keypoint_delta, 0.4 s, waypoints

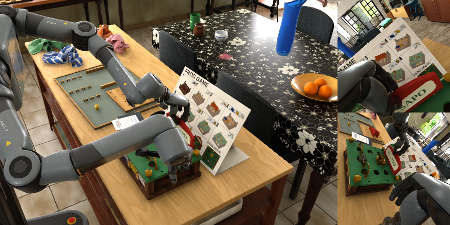R 19 741 726, 0 100 0, 27 0 96, 33, tips 16 22 123, 26 71 124, 6 71 124, -13 40 67. L 41 789 1054, 6 100 1, -87 6 -49, 5, tips 17 -34 123, 24 -56 124, 6 -55 124, -14 -42 56. Base. Camera 983, 0 58 82, 100 1 0

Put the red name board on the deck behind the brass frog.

R500500500t500500500i500501500m500500500r500500500 L500506499505500504496501500t502483494i499510496m500507497r500500500 B500500500
